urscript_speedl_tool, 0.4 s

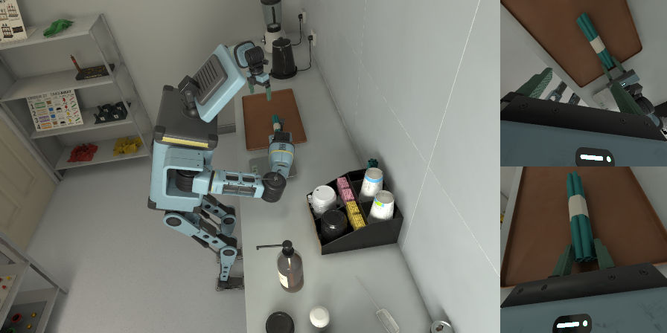R -15 1141 1373, -6 62 78, 100 1 7, 39. L -85 918 1462, 1 100 0, 69 -1 -72, 110. Base. Camera 1165, -10 69 72, 99 15 0

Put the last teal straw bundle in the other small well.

speedl(in_tool([0.000, 0.000, 0.000, 0.00, 0.00, 0.00]), a=5) # right
rq_move(171) # right
speedl(in_tool([0.000, 0.000, 0.000, 0.00, 0.00, 0.00]), a=5) # left
rq_move(0) # left
set_base([0.000, 0.000, 0.000])
